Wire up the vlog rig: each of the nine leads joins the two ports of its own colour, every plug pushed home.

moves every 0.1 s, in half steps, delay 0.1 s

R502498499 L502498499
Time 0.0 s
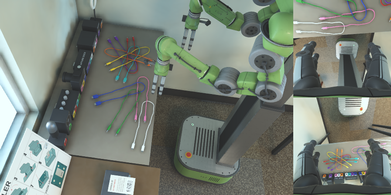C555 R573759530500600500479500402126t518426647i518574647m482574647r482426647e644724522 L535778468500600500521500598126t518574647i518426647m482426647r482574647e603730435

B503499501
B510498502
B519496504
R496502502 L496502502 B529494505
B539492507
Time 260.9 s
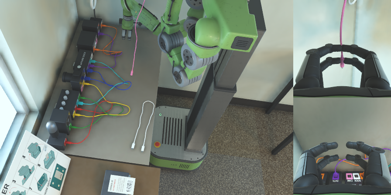C555 R490816585500600500490500401017t518483631i518517630m482517631r482484631e557777553 L510673543452531582413500450000t518503628i518494628m482490628r482511628e543730486

L503580497
L501548497
L502522499
hold
hold
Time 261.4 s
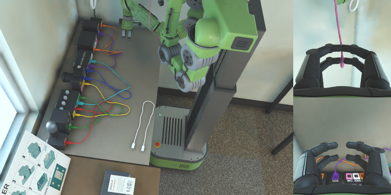C555 R490816585500600500490500401017t518483631i518517630m482517631r482484631e557777553 L510685543453531583413500450000t518503628i518494628m482490628r482511628e545742483

hold
hold
hold
L502496495
hold
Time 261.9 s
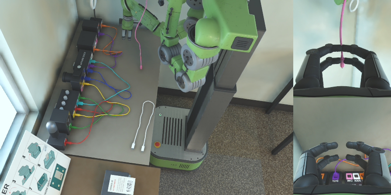C555 R490816585500600500490500401017t518483631i518517630m482517631r482484631e557777553 L510685543453531583413500450000t518503628i518494628m482490628r482511628e545742483

hold
hold
hold
L500518496
L498544495499498498500
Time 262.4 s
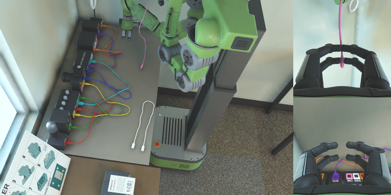C555 R490816585500600500490500401017t518483631i518517630m482517631r482484631e557777553 L510686543453531583413500450000t518503628i518494628m482490628r482511628e545743483

L486580489496494495500e514564463
L474606481492490493500
L452618467485484485500
L436614454479476479500
L426610448475472474500
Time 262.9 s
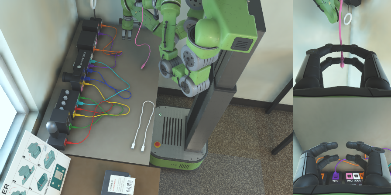C555 R490816585500600500490500401017t518483631i518517630m482517631r482484631e557777553 L501712537448543573419503441000t518503628i518494628m482490628r482511628e547758472

L425608444473472473500
L427604439474470470500
L429604435475470469500
L432604432477470469500
L435604428479470468500
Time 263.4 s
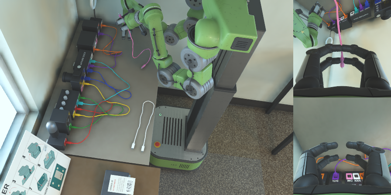C555 R490816585500600500490500401017t518483631i518517630m482517631r482484631e557777553 L481740521448571547438507422000t518503628i518494628m482490628r482511628e545761464

L439602427481470467500
L440602424484472465500
L444602424487476462500
L447604425491476460500
L448610433492478458500
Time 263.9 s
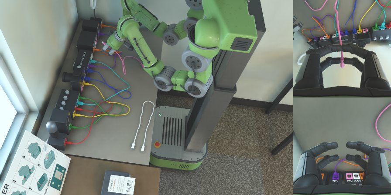C555 R490816585500600500490500401017t518483631i518517630m482517631r482484631e557777553 L466768501466590527461513409000t518503628i518494628m482490628r482511628e540761459

L450618441494480457500
L452622451494484457500
L453624459495486459500
L454628461497486464500e443500495
L458630464501486473500
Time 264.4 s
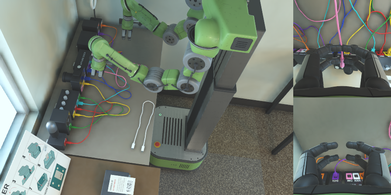C555 R490816585500600500490500401017t518483631i518517630m482517631r482484631e557777553 L454800489499598519481519404000t518503628i518494628m482490628r482511628e525762457

L466630469506488484500
L477624478508490494500
L490598487508494499500
L496562495505496502500
L498528501
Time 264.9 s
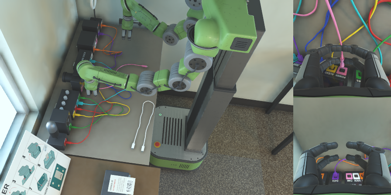C555 R490816585500600500490500401017t518483631i518517630m482517631r482484631e557777553 L449826484508597524490525404000t518503628i518494628m482490628r482511628e520766454

L500510500502500504500
hold
L502498499
hold
hold
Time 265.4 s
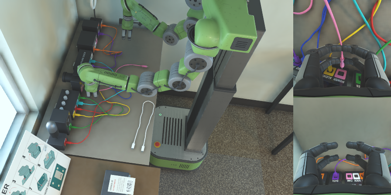C555 R490816585500600500490500401017t518483631i518517630m482517631r482484631e557777553 L449829484506597525490526404000t518503628i518494628m482490628r482511628e521767454

L501498502
hold
hold
L503498501
hold
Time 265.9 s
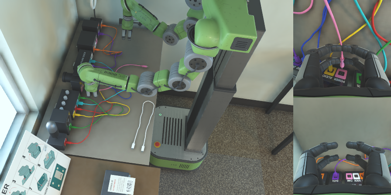C555 R490816585500600500490500401017t518483631i518517630m482517631r482484631e557777553 L448829484506597525490526404000t518503628i518494628m482490628r482511628e521767454

hold
L496500500501502502500
L489500500502502504500
L487500501501502506500
L487500499500502504500
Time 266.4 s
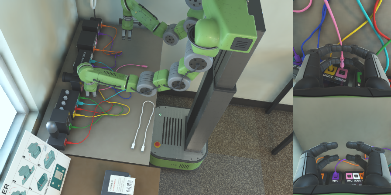C555 R490816585500600500490500401017t518483631i518517630m482517631r482484631e557777553 L447829485504597526489526404000t518503628i518494628m482490628r482511628e520767454

L487500501
L487498499501502502500
L487500501
L487498501
L489498500
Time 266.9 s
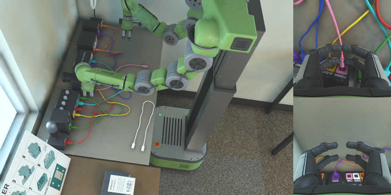C555 R490816585500600500490500401017t518483631i518517630m482517631r482484631e557777553 L443829485504597526487526404000t518503628i518494628m482490628r482511628e517765455

L488496499
L491496500
L489496500
L485494500
L483494501r500471477
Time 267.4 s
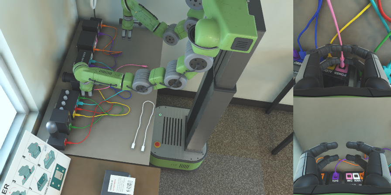C555 R490816585500600500490500401017t518483631i518517630m482517631r482484631e557777553 L441829485504597526487526404000t518503628i518494628m482490628r482511628e514763455

L480494500
L483494501
L485492500
hold
hold
